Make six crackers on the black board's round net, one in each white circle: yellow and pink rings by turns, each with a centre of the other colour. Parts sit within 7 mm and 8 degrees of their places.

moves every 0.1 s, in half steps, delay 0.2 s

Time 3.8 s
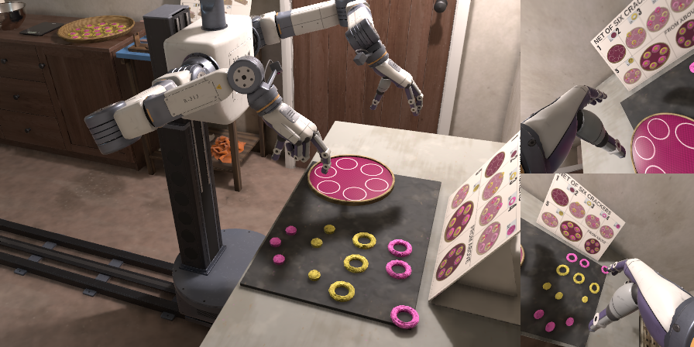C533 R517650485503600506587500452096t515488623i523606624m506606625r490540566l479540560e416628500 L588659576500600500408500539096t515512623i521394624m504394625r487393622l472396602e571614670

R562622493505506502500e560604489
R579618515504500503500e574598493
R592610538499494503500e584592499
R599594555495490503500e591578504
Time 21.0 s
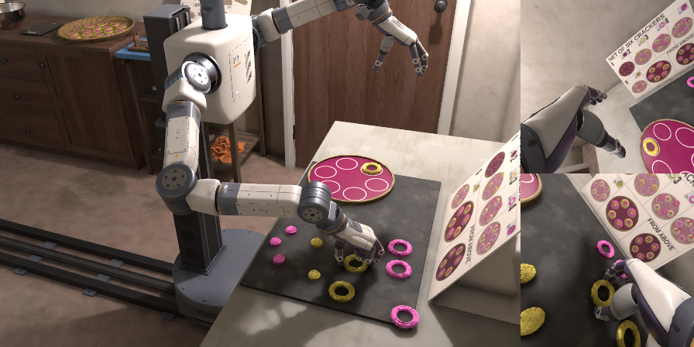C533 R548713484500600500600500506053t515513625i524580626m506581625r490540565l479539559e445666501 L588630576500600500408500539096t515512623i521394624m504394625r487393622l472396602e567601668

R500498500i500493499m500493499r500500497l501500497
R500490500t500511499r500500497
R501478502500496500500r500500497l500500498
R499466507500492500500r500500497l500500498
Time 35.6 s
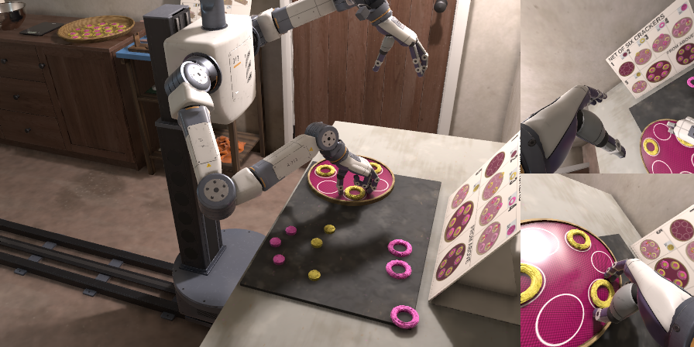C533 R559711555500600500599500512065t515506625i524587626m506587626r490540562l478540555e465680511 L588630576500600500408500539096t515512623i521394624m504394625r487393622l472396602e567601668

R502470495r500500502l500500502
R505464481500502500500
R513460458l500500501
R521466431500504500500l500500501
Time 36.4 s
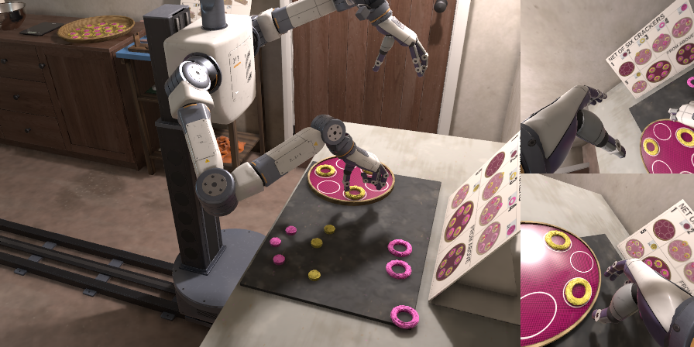C533 R564700540500600500600500510071t515504625i524590626m506590626r490540566l479539559e466673507 L588630576500600500408500539096t515512623i521394624m504394625r487393622l472396602e567601668

R534506396
R534512396500504500500
R532518397499504498500
R530520406499504498500
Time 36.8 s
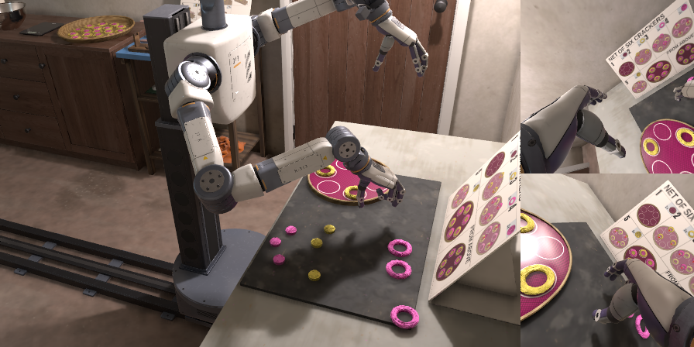C533 R570701519499600500600501508071t515504625i524590626m506590626r490540566l479539559e468670506 L588630576500600500408500539096t515512623i521394624m504394625r487393622l472396602e567601668

R525522417499504498500
R520520436
R514520456
R510516472498502501500t500501500m500499500
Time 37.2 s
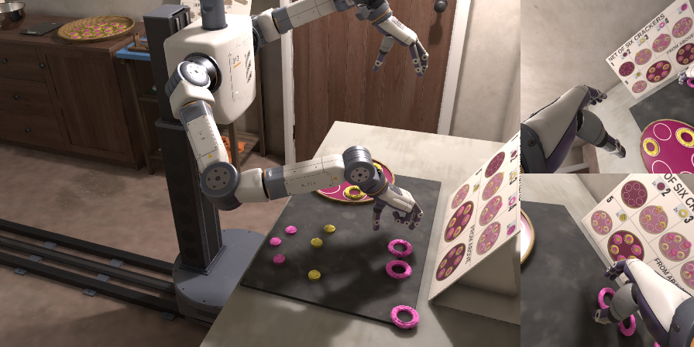C533 R576705501500600500600500505071t515504625i524590626m506590626r490540566l479539559e472669507 L588630576500600500408500539096t515512623i521394624m504394625r487393622l472396602e567601668

R506510485t500506500i499497500m500497499r500500499l500501499
R502504492t500501500i499500500m500499500r500499500l500501500
Rt500505500i500497500m500497500r500500499
Rt500501500i500499500m500499500r500500501
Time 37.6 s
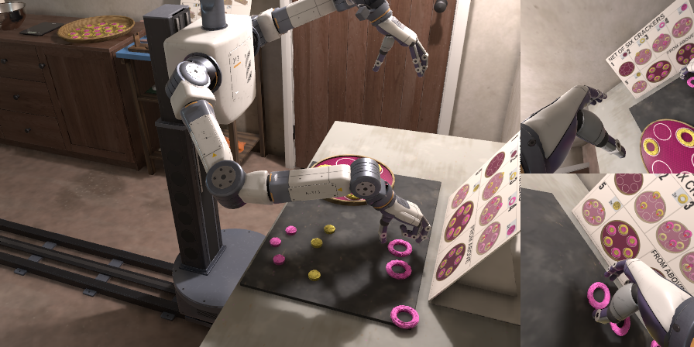C533 R578708496499600500600501504066t515507625i523588626m506588625r490540566l478539559e474669508 L588630576500600500408500539096t515512623i521394624m504394625r487393622l472396602e567601668

Rt500505500i500497500m500497500r500500499l501500500
Rt500499500i500499500m501500500r500500501l501500501
Rt500498500m500501500
Ri500501500m500501500
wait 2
R500510500e496498497
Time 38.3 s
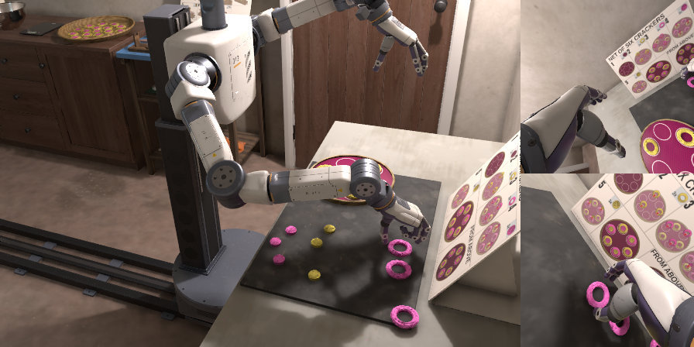C533 R578708495500600500600500504064t515507625i523587626m506587625r490540566l479539560e474669508 L588630576500600500408500539096t515512623i521394624m504394625r487393622l472396602e567601668

R500520500
R500526500502502499500
R501524502
R500518500
R500510500t500505500i500495500m500494500
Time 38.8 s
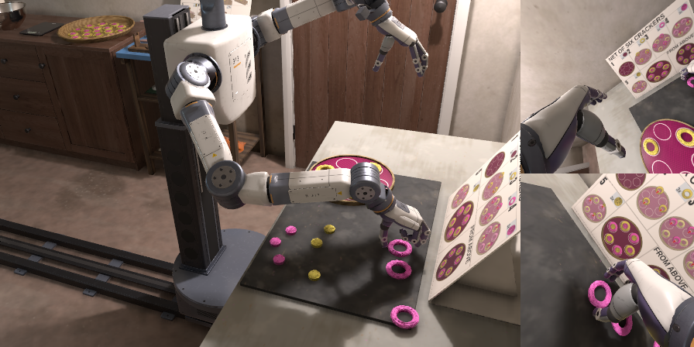C533 R578711495500600500600500504065t515507625i523587626m506587625r490540566l479539560e474670508 L588630576500600500408500539096t515512623i521394624m504394625r487393622l472396602e566601668

R500506500500496500500t500501500i501500500m500499500
Rt500505500i500498500m500497500r500500498l500500499
R500502500500496500500i500496500m500495500r500500499
Rm500495500
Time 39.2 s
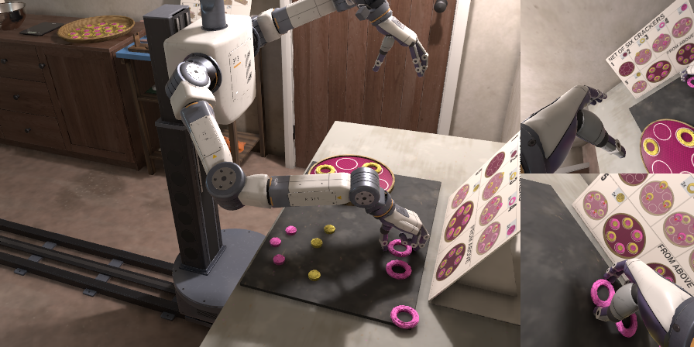C533 R578713496500600500600500505060t516509625i524585626m506584625r490540566l479539560e474671508 L588630576500600500408500539096t515512623i521394624m504394625r487393622l472396602e566601668

Rt500504500i500495500m500495500r500500501
Rt500499500i500495500m500501500l500500501
Rt500503500i500499500m500498500
Rt500508499i500498499m500496499r500500498l500500498
Rt500513499i499497499m500494499r500500497
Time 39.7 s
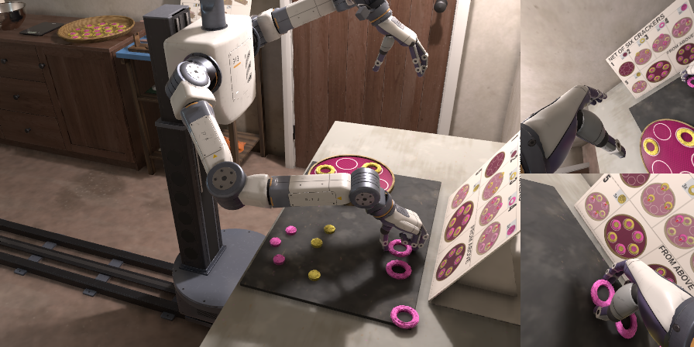C533 R578713496500600500600500506055t515510625i524580626m506580625r490540566l479539560e474671508 L588630576500600500408500539096t515512623i521394624m504394625r487393622l472396602e566601668

R500498500i499496500m500495499r500500497
R500490500t500513499i499494500m500493499r500500497l501501498
R499478503r500500497l501501498
R498466508i500494499r500500497l501500498
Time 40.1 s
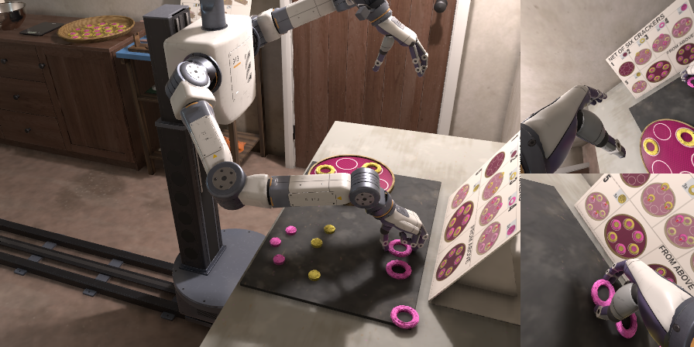C533 R578713496500600500600500506052t515512625i523580626m506580625r490540563l479540557e474671508 L588630576500600500408500539096t515512623i521394624m504394625r487393622l472396602e566601668

R496462525t501512499r500500497l500500498
R491462551500498500500
R487468576r500501497l500500498
R483474597500498500500
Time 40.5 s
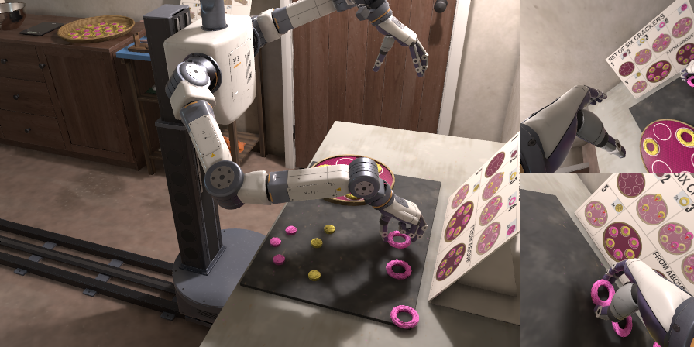C533 R577706500500600500600500506052t515512625i524579625m506580625r490540559l479540554e472669507 L588630576500600500408500539096t515512623i521394624m504394625r487393622l472396602e566601668

R480482607500498500500l500501498
R481486614
R481490614501498502500r499501499
R481492614501496502500
